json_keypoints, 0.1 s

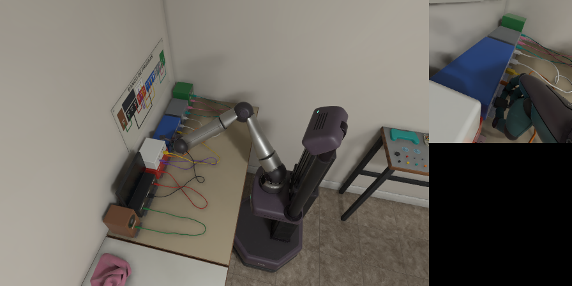R 644 -93 31, 42 -2 -91, 1 -100 3, 7, tips 16 32 106, 18 63 108, 7 45 63, -10 43 56, -22 42 51. Base. Camera 195 763 1220, 15 -61 -78, -97 -23 0
{"arm": {"points": [593.7, -90.6, 139.6, 643.6, -79.5, 30.2, 644.0, -106.4, 31.0], "thumb": [16.4, 32.1, 106.4], "index": [17.7, 63.4, 108.3], "middle": [6.6, 44.6, 63.4], "ring": [-9.9, 43.3, 56.1], "little": [-21.7, 41.5, 50.8]}, "base": [0.0, 0.0, 0.000]}

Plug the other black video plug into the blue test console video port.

{"arm": {"points": [601.0, -89.1, 141.0, 651.4, -82.4, 31.9, 651.4, -102.4, 32.5], "thumb": [21.7, 61.1, 85.7], "index": [24.8, 33.0, 85.0], "middle": [6.6, 44.6, 63.8], "ring": [-10.0, 43.5, 55.9], "little": [-21.0, 41.6, 51.4]}, "base": [0.2, 0.0, 0.000]}
